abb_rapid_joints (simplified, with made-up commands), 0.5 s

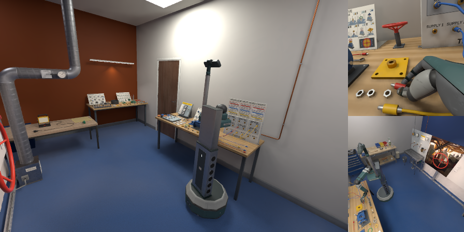R joints -49 93 93 -63 63, 383 425 797, -6 75 -66, 100 6 -2, 1, tips 15 35 124, 16 59 125, 6 44 72. Torso joints 855. Base. Camera -1212 -1176 1711, 46 84 -28, 88 -46 5
MoveAbsJ [-48.8,93.0,93.1,-63.2,62.9], v10, fine, tool0;
g_MoveTo 1.3;
Set_thumb [15.3,35.3,124.1];
Set_index [15.7,59.2,124.9];
Set_middle [6.3,44.2,71.6];
Set_torso [854.7];
Set_base [0.0,0.0,0.0];

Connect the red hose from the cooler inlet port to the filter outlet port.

MoveAbsJ [-48.9,87.3,99.2,-63.7,63.0], v80, fine, tool0;
g_MoveTo 0.0;
Set_thumb [16.3,44.3,122.1];
Set_index [16.7,51.2,123.0];
Set_middle [6.3,44.3,66.6];
